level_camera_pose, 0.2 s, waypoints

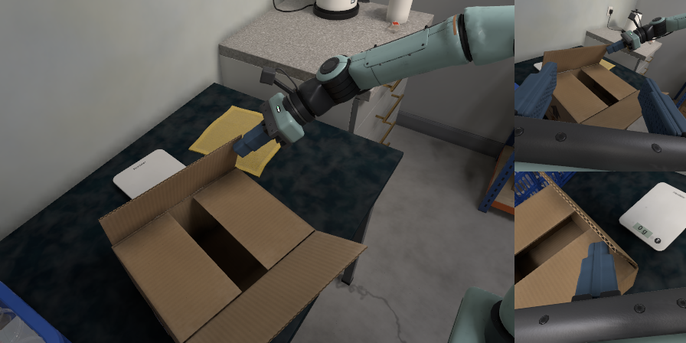R -53 481 528, -81 57 -14, -17 0 98, 0. L -140 351 67, 5 7 100, 100 -4 -5, 94. Camera 732, -3 72 69, 100 5 0
R487620382419557486483500598000 L465588267505507600600496495094

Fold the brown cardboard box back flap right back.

R477618392421559480475500597000
